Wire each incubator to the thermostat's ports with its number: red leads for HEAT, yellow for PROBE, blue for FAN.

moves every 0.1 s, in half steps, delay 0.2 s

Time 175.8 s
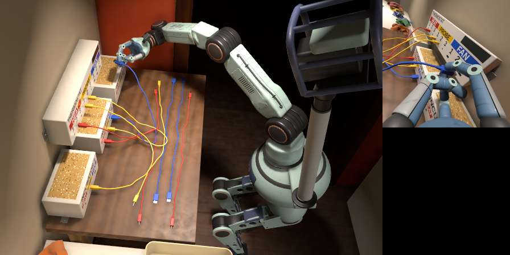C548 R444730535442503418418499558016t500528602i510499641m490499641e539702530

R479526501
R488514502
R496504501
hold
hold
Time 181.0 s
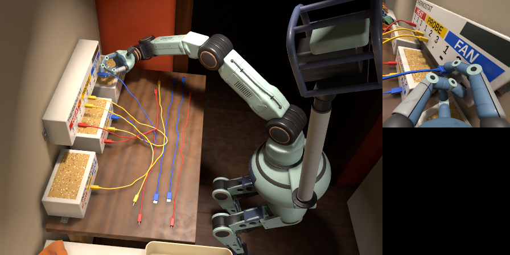C548 R430734524433502426426501567017t500528602i510498640m490497640e535699522

hold
hold
hold
hold
hold
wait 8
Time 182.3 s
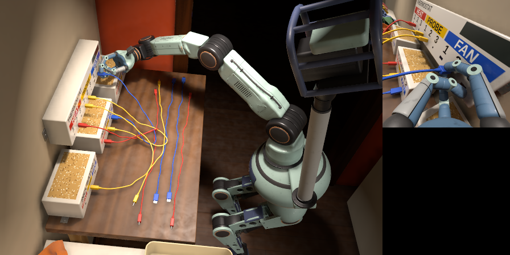C548 R429734524433502426426501567016t500528602i510498640m490498640e535699522

hold
R498500501
R494500502498498501500
R493502503
R491502504
R488502502
R485502501499500498500
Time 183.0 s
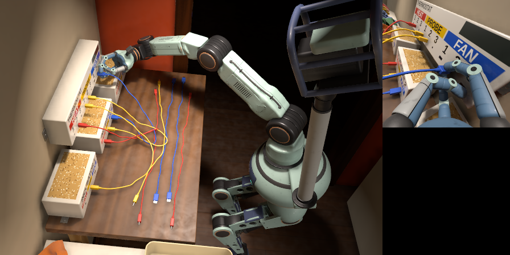C548 R429734525434501425425501566017t500528602i510497639m490497639e534702523

R485502501
R485502501
hold
hold
Rt500498496
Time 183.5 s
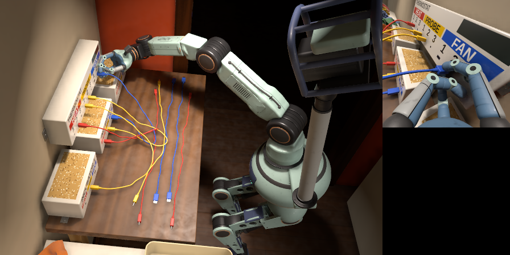C548 R427734525434501425425501566018t500528601i510494638m489494638e534703524

Rt500497497
Rt500498497
Rt500501502
R491502499t500502504
R501502497
R512500498
R512500498
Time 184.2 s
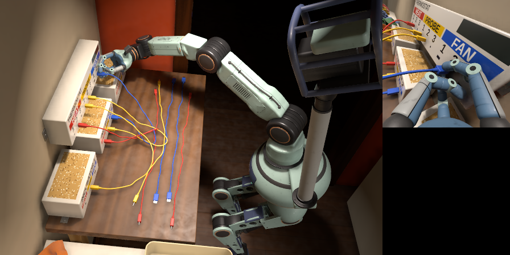C548 R427734525434501425425501566018t500528601i510494638m489494638e534703523

hold
hold
hold
R504500500t500499500i486499492m514499492
R509500501i486499493
R510500503t500500499
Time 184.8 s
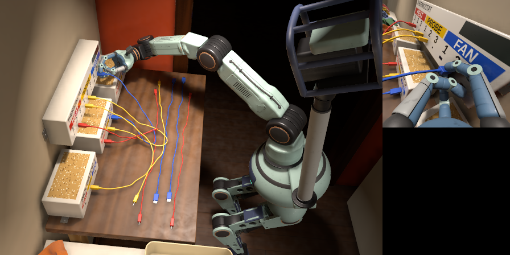C548 R429734524434501425425502566016t500528602i510499641m490499640e535701523

R511500502i486497492
R512500504t500500498m515496491
R512500504i491496495m509496495
hold
R510500503
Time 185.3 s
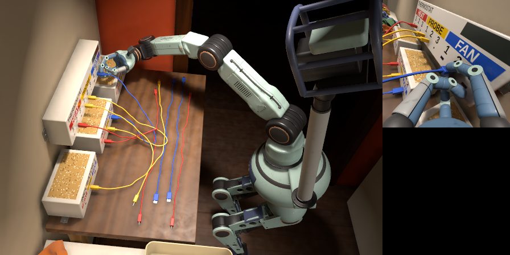C548 R430735524434501425425502566016t500527600i510502642m489502642e536699523

Rt500499500
hold
Ri502501500m498501500
Rt500500499
hold
Ri502502500m498502500
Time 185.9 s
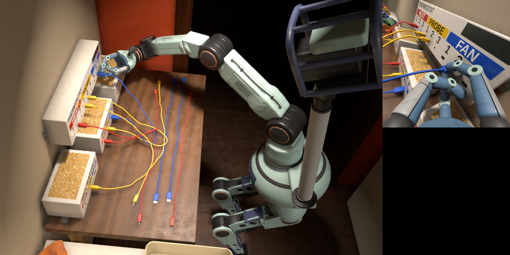C548 R431735525434501425425502566018t500527600i512502643m488502642e536699523

hold
hold
Rt500500499i502503501m497504501
Ri503505502m497505502
Ri503505502m498504502
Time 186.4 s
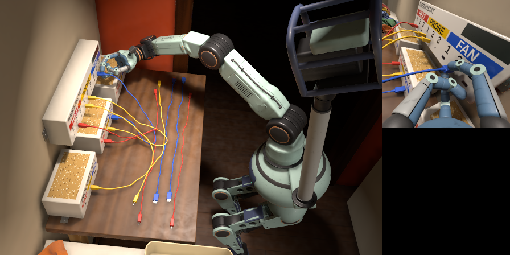C548 R432735525434501425425502566022t500527599i514504643m485505642e536699523

Rm500502501
Rt500500499i501502501m500501501
hold
Rt500500501
R501500502i500500501m500500501
R507498512
R513498523t500501502i500500501
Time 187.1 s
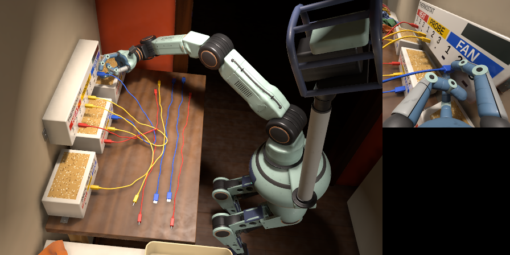C548 R432735525434501425425502566028t500527598i517510645m483509645e536699523

R521498533502502499500t500501502i501501501m499501501
R529496538506504498500t500501503
R532496533515510494500m499501501
R533498526524518489500
R536498521527522486500t500500501
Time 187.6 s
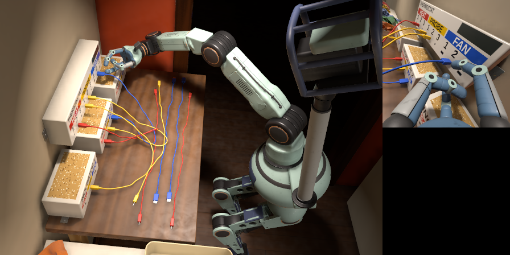C548 R438734533431507428428499569030t500528602i518510646m482510646e540695525

R536498523526522484500t500500499
R534498522526522484500
R534500522525522482500
R536500521525522480500t500500501
R533502520525522480500
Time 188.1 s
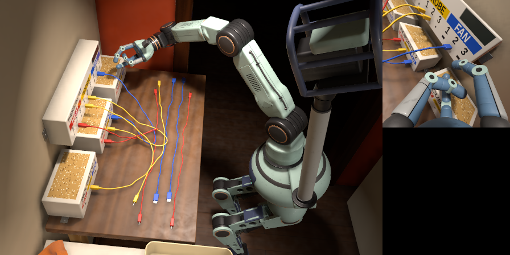C548 R447734540421532448443490581030t500528601i518511646m482510646e552677516

R532504516525522480500
R532506516524522478500
R531510514521522477500t500500499
R530514512521522477500
R527516509521522475500
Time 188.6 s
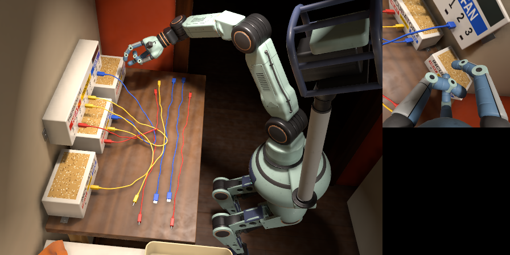C548 R456737546421556475458481589030t500528602i518511646m482510646e562666506

R529518508521522475500t500500501
R528520507521522475500
R528524507518522474500
R525526504518522474500
R525530504518522474500t500500499
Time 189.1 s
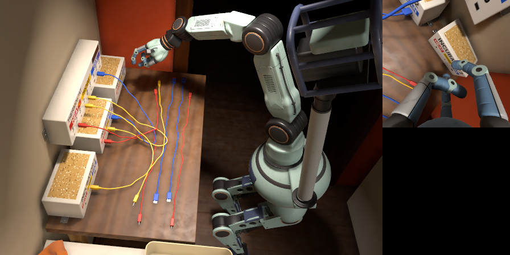C548 R465743549434575503471471591030t500528602i518511646m482510646e568661497

R524532502518522474500
R526532501517522472500
R527532503517522472500t500500501
R525532504515522473500
R525534504515524473500
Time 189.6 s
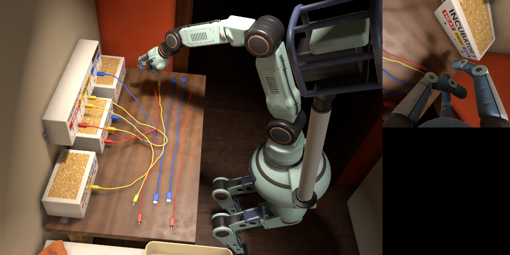C548 R472751550456586527481462590030t500528602i518511646m482510646e567660493

R525534504517524472500
R523534504517522470500t500500499
R520534503513522472500
R516542498511518479500
R513548495508512486500t500500501
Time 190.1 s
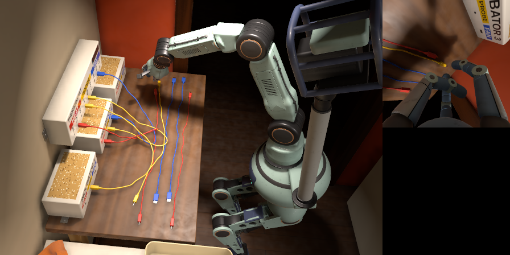C548 R479760552486588545488453587030t500528602i518511646m482510646e559665493

R508546493
R502540493
R500524494
Rt500500499
hold
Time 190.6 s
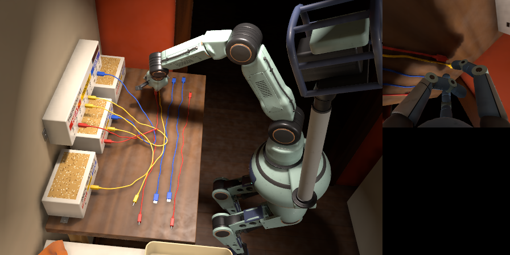C548 R481771550493587549490450586030t500528603i518511646m482510646e553669493

hold
hold
Rt500500501
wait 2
Rt500500499
hold
R499502503
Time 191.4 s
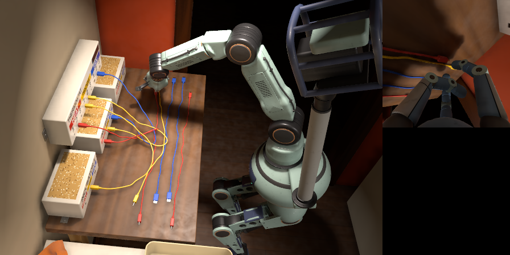C548 R481771550493587549490451586030t500528602i518511646m482510646e553669493

R493508509502500499500t500500501
R485514518
R482522526501500497500
R481526529
R486528520t500500499
R495524508
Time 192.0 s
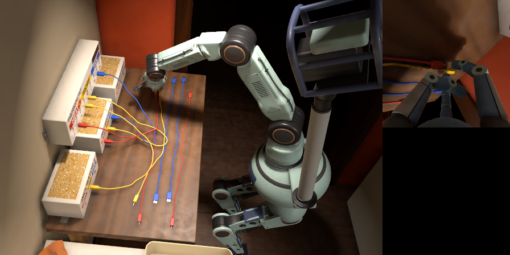C548 R477775555495587550489450586030t500528603i518511646m482510646e548673496

R504516499
R512512491
R516506485t500500501
R516502481
R512502476i500499500
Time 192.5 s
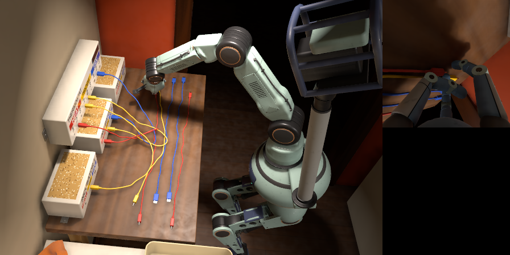C548 R478779555494586550489450586031t500528602i518511647m482511646e547674497

R505500473t500500499i500498500m499498501
R502500476i500497500m498498501
R502502482i500496500m498497500
R502502489t500500501
R500502496m500497499
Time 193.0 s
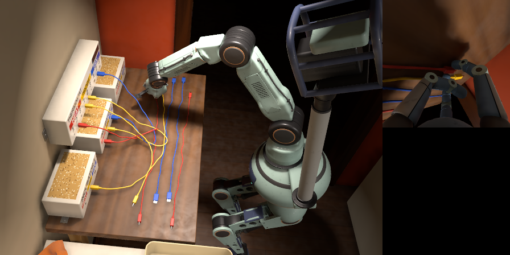C548 R480779549494586550489450586031t500528602i518510647m481511647e549672494

Rm501497499
Ri501498500m502498499
Rt500500499i501499500m503499499
Ri501500500m503500500
hold
Ri500501500m498502501
Rt500500501m497503501
R501502502500498500500i500501500m495504501
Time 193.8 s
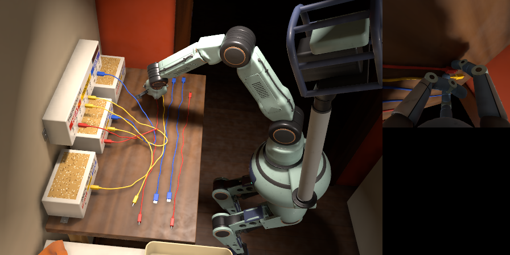C548 R480779548494586550489450586029t500528602i518510647m484510646e549672494

R501500504m495503501
R501500502498498501500i501500501m497501501
Ri501500500m501498500
Ri501499500m503498499
Ri501498500m504497499
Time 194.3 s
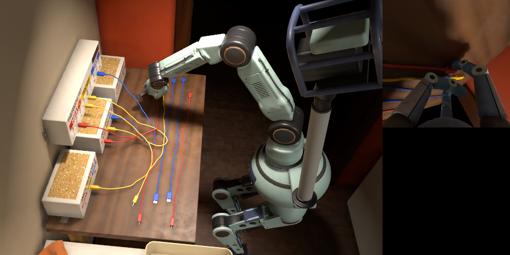C548 R480779548493587549488450586033t500529603i518511647m479513648e549671494

Ri500499500m505496498
R500500500m503497499
R500498500
Rm500499500
Rm499500501
Rm498501501
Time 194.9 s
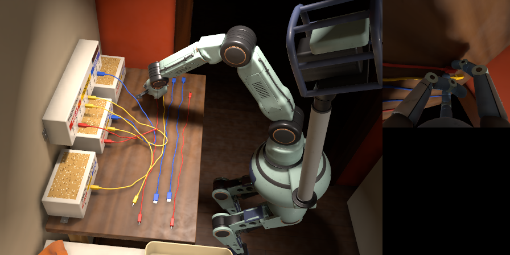C548 R480779548493587549488450586029t500528603i518510647m484509646e549671494

hold
Rm499501500
Ri488493499m512493499
Ri480489489m521489488
Ri479488487m521488487
Ri479490486m520489486
Ri477495485m522493485
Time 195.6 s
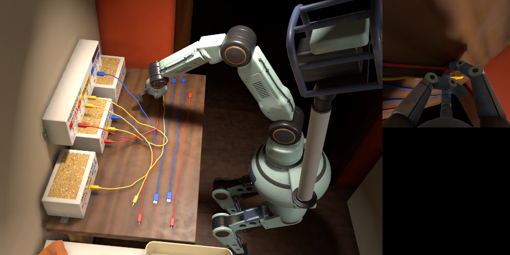C548 R481779548493587549488450586019t500528603i512503645m489504645e549671494

Ri475499485m524497485
hold
Rt500500499
hold
hold
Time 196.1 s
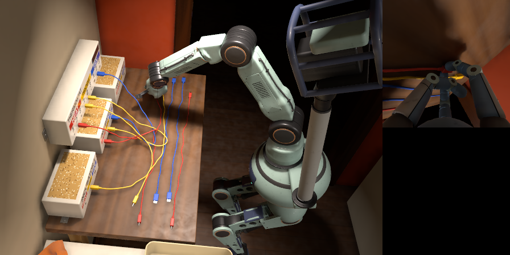C548 R480779548493587549488450586017t500528602i511500643m489501643e549671494

hold
R500486500
R500472500
R500458500
R500446500500498500500
R500436500500486500500
R500430500500474500500
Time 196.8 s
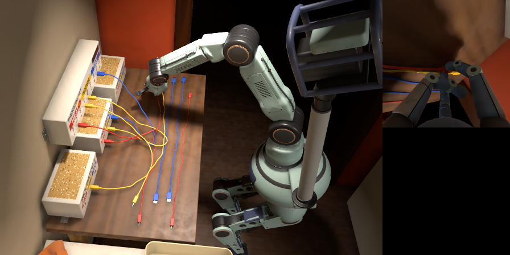C548 R480772548493587549488450586017t500528602i511500643m489501643e553668493

R503428501500466500500
R501428502500464500500
R500428500500462500500
R498430501500462500500
R494434500500462500500
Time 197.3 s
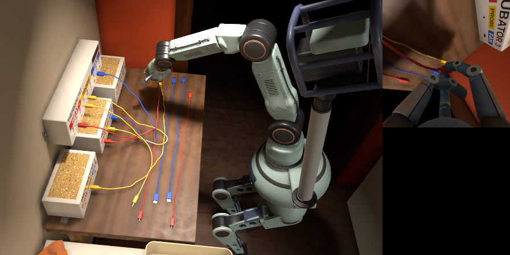C548 R480753548480587546465450579017t500528602i511500643m489501643e567660489

R486442503500464500500
R471456502500462500500
R458472501500462500500
R445492501500462500500
R444508504501462502500
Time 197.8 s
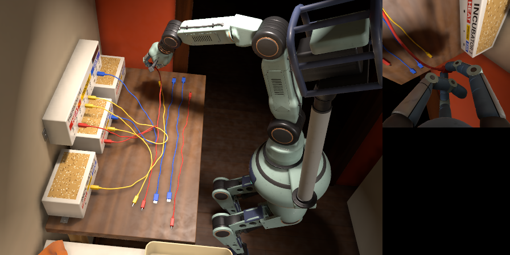C548 R475738548465587536440450562017t500528602i511500643m489501643e571658489

R455526504501462502500
R468540501501462502500
R482554503501462502500
R493566503500462500500
R498572501500460500500
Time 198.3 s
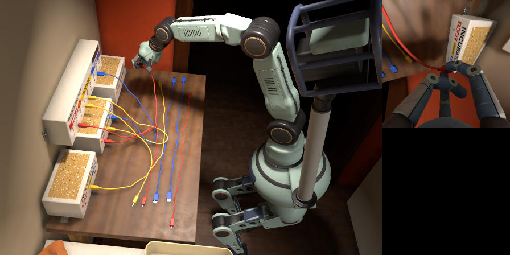C548 R463744548455587522422450538017t500528602i511500643m489501643e563663495

R496570501501462502500
R484564502501468502500
R470554505500476500500
R461534504500486500500
R460516502
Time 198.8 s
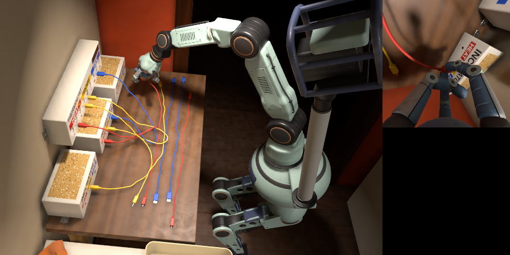C548 R460762548450586506414450511017t500528602i511500643m489501643e555669502

R477506500
hold
R500498500
hold
hold
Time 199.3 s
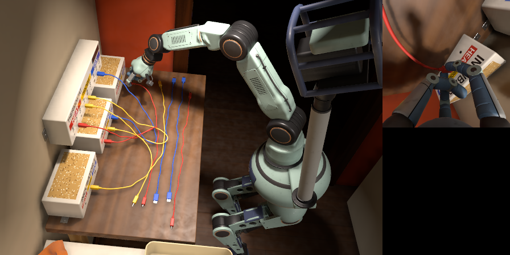C548 R454765549450586504414450508017t500528602i511500643m489501643e551673504

hold
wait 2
R497506493
R494514483501500502500
R491522476502500506500
R489524472500500506500
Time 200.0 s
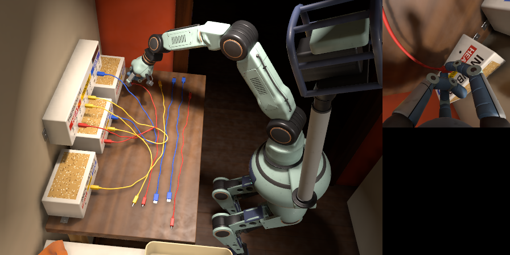C548 R453766548450586504414449508017t500528602i511500643m489501643e550673503

R489526470500500506500
R488524473
R490516485501500502500
R492510496
R494504500
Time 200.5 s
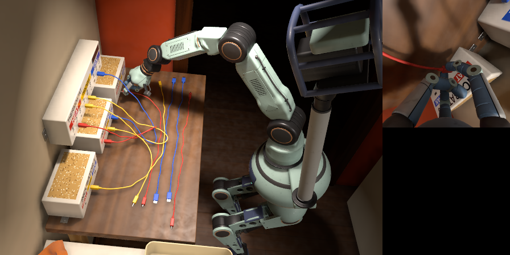C548 R450772541446584505416446507017t500528602i511500643m489501643e549674502

R494502500
R494500500
R492500501
R492500501
R494500500
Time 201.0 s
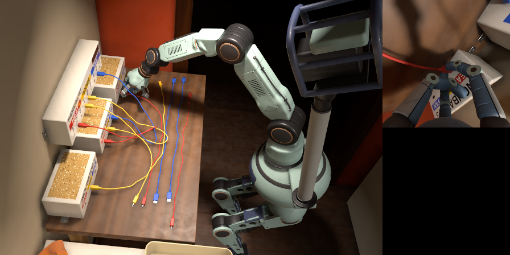C548 R448773541446584505417445507017t500528602i511500643m489501643e547675502

R494500500
hold
hold
hold
hold
